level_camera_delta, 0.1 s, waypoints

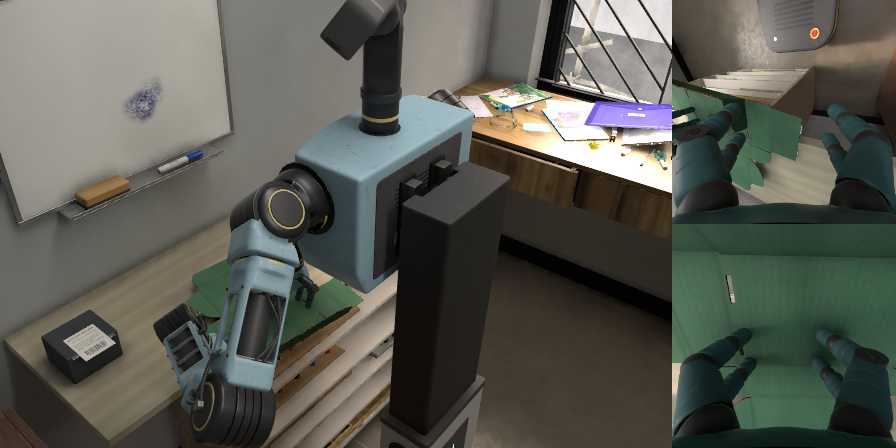R -114 999 1157, -6 100 4, -73 -1 -69, 66, tips 19 -41 130, 19 41 131, -19 40 131, -19 -40 131. L -233 956 907, 21 90 38, -67 41 -62, 90, tips 19 53 131, 19 -53 131, -19 -53 131, -19 53 131. Base. Camera 1865, 0 55 84, 100 0 0

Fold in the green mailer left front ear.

R499514502500499498498t500499501i500496501m500509501r500510500 L494513479496468491501t500500500i500500500m500500500r500500500 B500500500
